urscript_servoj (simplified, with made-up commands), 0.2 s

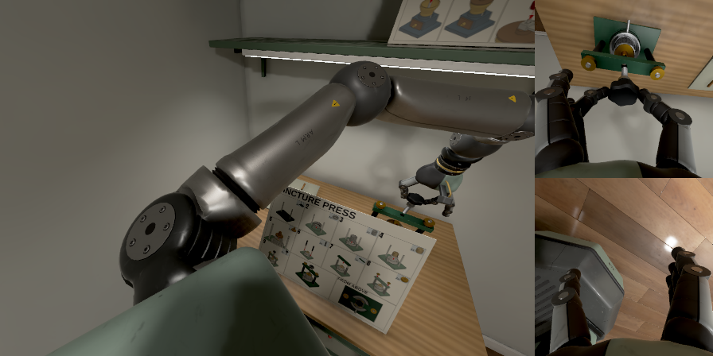R joints -22 19 -29 44 5 -15 147, 67 -351 375, 9 -12 -99, -43 -90 7, 126, tips 0 -75 145, 23 74 147, 0 74 147, -23 74 147. L joints 115 9 -122 61 -75 23 80, 702 144 1082, 19 10 -98, -50 87 0, 40, tips 0 29 144, 23 -77 145, 0 -28 146, -23 -84 143. Torso joints 762. Base. Head 58 41. Camera 99 70 1498, 41 64 -65, 84 -54 0
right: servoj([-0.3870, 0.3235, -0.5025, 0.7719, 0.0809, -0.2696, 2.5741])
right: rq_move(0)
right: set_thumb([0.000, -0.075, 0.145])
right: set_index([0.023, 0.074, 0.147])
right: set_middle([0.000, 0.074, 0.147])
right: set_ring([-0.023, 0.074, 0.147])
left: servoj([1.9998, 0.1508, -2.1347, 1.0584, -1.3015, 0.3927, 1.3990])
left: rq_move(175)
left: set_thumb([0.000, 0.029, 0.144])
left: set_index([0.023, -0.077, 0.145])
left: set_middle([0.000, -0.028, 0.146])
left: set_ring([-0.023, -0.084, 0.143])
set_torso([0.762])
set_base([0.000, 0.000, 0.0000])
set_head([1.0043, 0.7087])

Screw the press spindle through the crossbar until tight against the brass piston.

left: servoj([1.9896, 0.1497, -2.1361, 1.0474, -1.2963, 0.3954, 1.3938])
left: rq_move(205)
left: set_thumb([0.000, 0.013, 0.140])
left: set_middle([0.000, -0.003, 0.138])
left: set_ring([-0.023, -0.089, 0.140])
set_base([0.000, 0.000, 0.0004])
set_head([1.0022, 0.7087])
